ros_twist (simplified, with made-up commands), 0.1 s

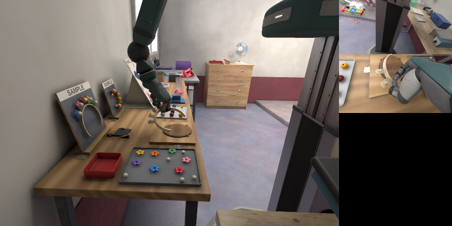R 490 -18 88, 16 -38 -91, -81 48 -34, 0, tips 18 38 107, 19 51 108, 6 44 67. Base. Camera 340 659 327, 15 -93 -34, -99 -17 1

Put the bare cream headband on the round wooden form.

twist: {linear: {x: -0.030, y: 0.030, z: -0.094}, angular: {x: 0.48, y: 0.37, z: 1.03}}
gripper: {position: 0.000}
thumb: {thumb_x: 0.000, thumb_y: 0.000, thumb_z: 0.000}
index: {index_x: 0.000, index_y: 0.000, index_z: 0.000}
middle: {middle_x: 0.000, middle_y: 0.000, middle_z: 0.000}
cmd_vel: {linear: {x: 0.000, y: 0.000}, angular: {z: 0.00}}
